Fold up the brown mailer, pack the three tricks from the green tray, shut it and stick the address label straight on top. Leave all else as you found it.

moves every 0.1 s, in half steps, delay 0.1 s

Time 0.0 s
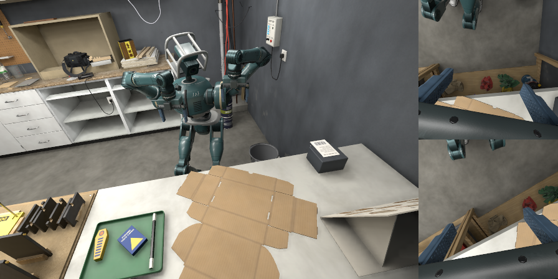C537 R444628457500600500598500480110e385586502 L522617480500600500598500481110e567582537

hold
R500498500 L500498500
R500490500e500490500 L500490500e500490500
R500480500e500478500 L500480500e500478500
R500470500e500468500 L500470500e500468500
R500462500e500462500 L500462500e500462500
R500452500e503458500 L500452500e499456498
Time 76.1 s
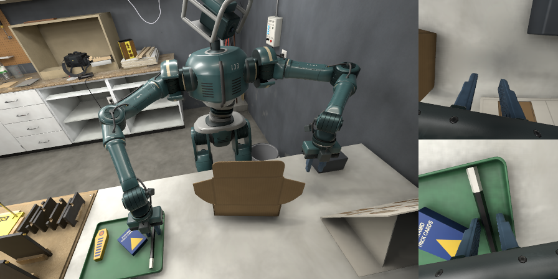C537 R431678340500600500598500517027e404584399 L587646379500600500600500496035e628580441

R500500500
R500500500500500500500
hold
hold
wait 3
R500476500
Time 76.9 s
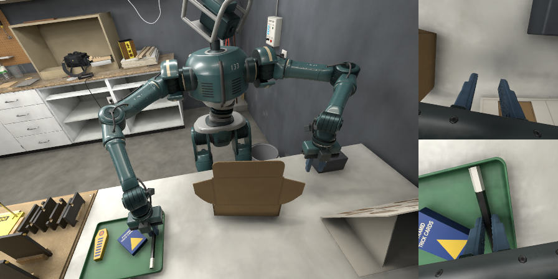C537 R430678340500600500599500517013e404584399 L587646379500600500600500496035e628580441

R500450503500504500500
R503426513498524497500
R506416523494548492500e458446534
R510418535493558491500e451448544
R513428546493560491500
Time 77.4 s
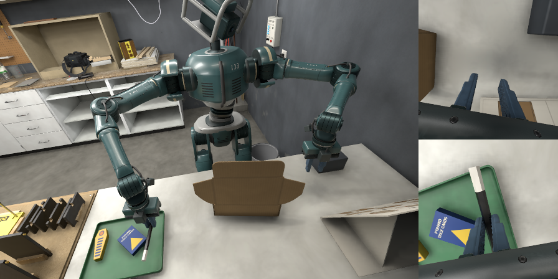C537 R431664343502600497600498499013e397576403 L587646379500600500600500496035e628580441

R517448563493560491500
R522464577493560491500
R531480585493562491500
R541488585493562491500
R556494581493562491500
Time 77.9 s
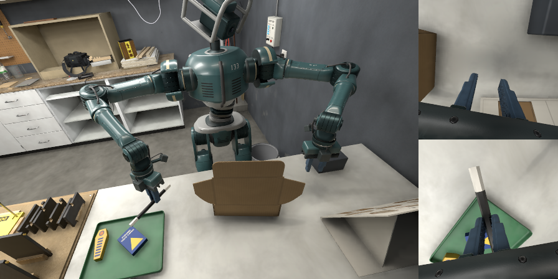C537 R437651360506599487584488447013e384570418 L587646379500600500600500496035e628580441

R565498576491560489500
R573502573491560489500e515500480
R576502567493560491500e529496459 Le497494500
R583502544494550492500e550494435
R593502518495538491500e572496420
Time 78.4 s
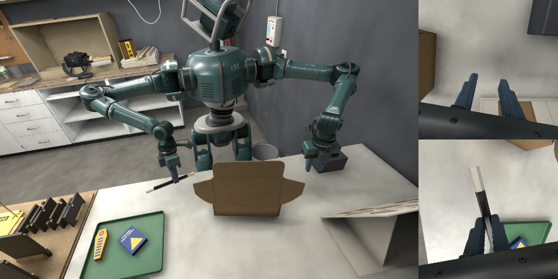C537 R454650381504597476542477412013e385570416 L587647379500600500600500496035e628580440

R603504495498528494500e596498411
R609504480498522497500e607504416
R613504475498518497500e611510427
R613504475496518495500e614510441
R613502475498518494500e611508453
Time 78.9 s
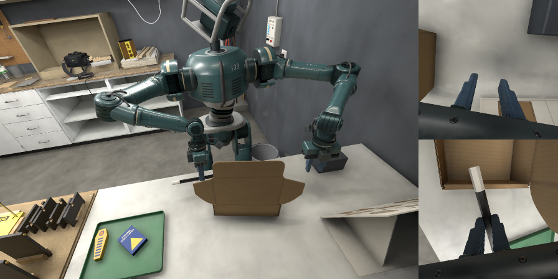C537 R481651380501596472517473405013e411571395 L587647379500600500600500496035e628580440

R611502476499516496500
R610504474498516497500
R610504474496516495500
R610502474496516495500
R603502475498516497500
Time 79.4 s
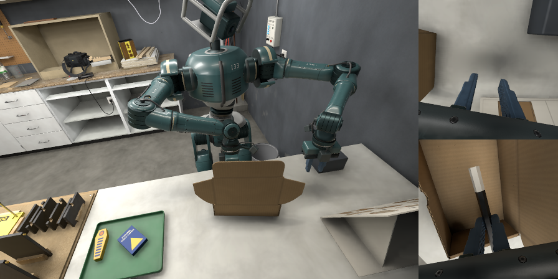C537 R511652373499596470501470404013e441574386 L587647379500600500600500496035e628579440

R563502483
R523500494
R500498497499500498500
hold
R496504495
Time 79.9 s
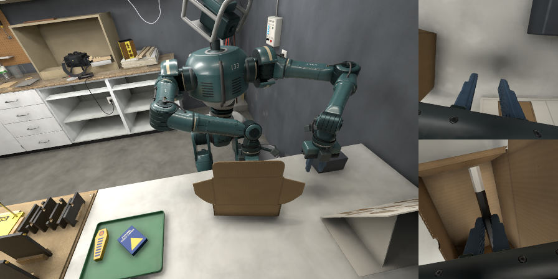C537 R525652370498595469494469405013e455577386 L587646379500600500600500496035e628579440

R495518478
R495534461
R495546461
R495554471
R498560484
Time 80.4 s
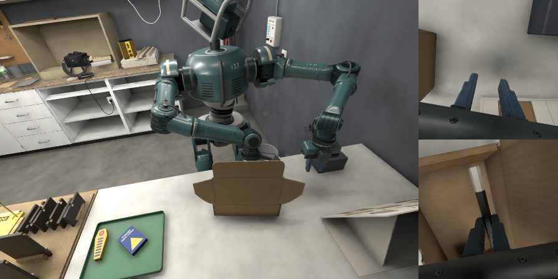C537 R524659363498595470493470405013e455581386 L587646379500600500600500496035e628579440

R501562494
R500554500
R500542500
R500532500
R498526501500502500513
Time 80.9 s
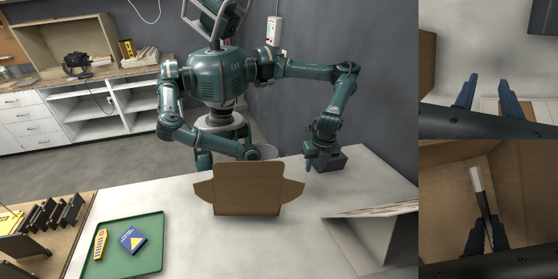C537 R524673361498595469494469405013e458590387 L587646379500600500600500496035e628579440

R500514500
hold
hold
hold
hold
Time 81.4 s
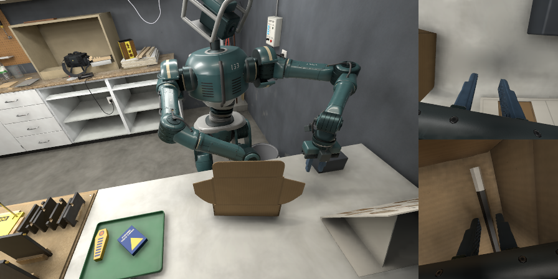C537 R524677361498595469493469405026e458592388 L587646379500600500600500496035e628579440

hold
hold
hold
R500498500
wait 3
R500468513
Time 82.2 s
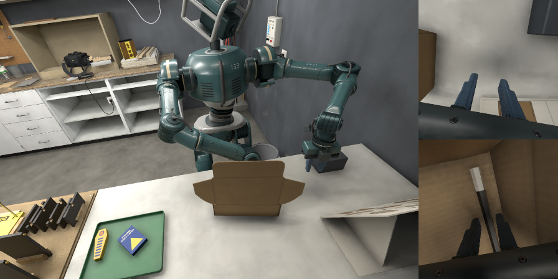C537 R524676361498595469493469405026e458592388 L587646379500600500600500496035e628579440

R500434526
R500416533e485442491
R496416537503504500507
R479422542504508499500
R458434544506510498508
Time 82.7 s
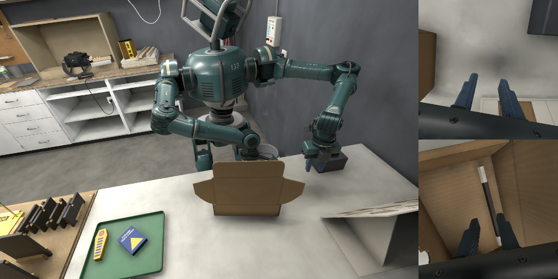C537 R523658369498595470491470405032e455581386 L587647379500600500600500496035e628579440

R426458538508512497500
R398482529509514498505
R383496523509514498500
R381498523507514499505
R379498524507514499500
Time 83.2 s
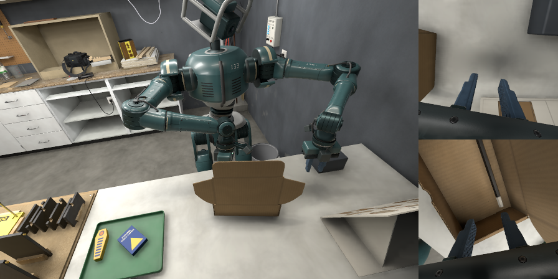C537 R500650378497597476479476405046e433575387 L587647379500600500600500496035e628579440

R378500523509514498505e381490546
R380502516509512498500e388490555
R385502507509512498505
R393506490509514498500
R400508470507514499505
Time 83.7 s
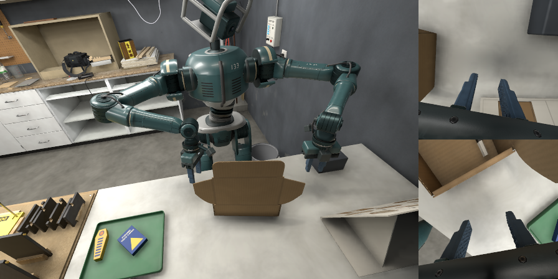C537 R469650381497599484468484407057e402573399 L587647379500600500600500496035e628579440

R407512446507514499500
R414514430509512498505
R420516418508512497500
R422518411506514498505
R422518411506514498500e507502492 Le501500502
